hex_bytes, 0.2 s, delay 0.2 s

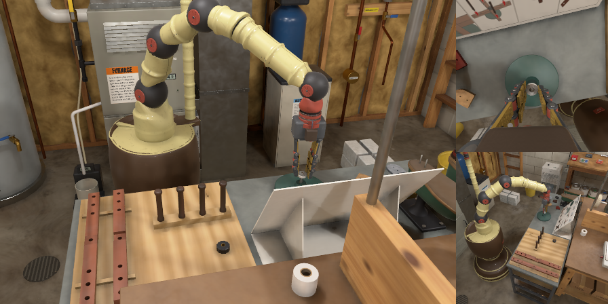R 242 710 1067, -1 100 0, -100 -1 -6, 28. Base. Camera 793, 1 52 85, 100 -1 0

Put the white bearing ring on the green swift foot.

804800843800800800DCF800800800
